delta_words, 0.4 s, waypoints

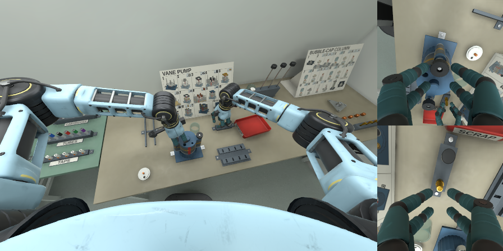R 173 593 403, 0 100 0, 45 0 -89, 22, tips 18 -19 131, 19 19 131, -19 19 131, -19 -20 131. L -46 498 258, 12 99 6, -43 0 90, 35, tips 18 25 131, 19 -26 131, -19 -25 131, -19 25 131. Base. Head 0 57. Camera 1447, 0 84 54, 100 0 0

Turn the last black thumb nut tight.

R right 0 tipaway 0t500500500i500500500m500500500r500500500 L left 11 away 10 ccw 50 open 1t500501499i500500500m500500500r500500500 B500501500 E500500
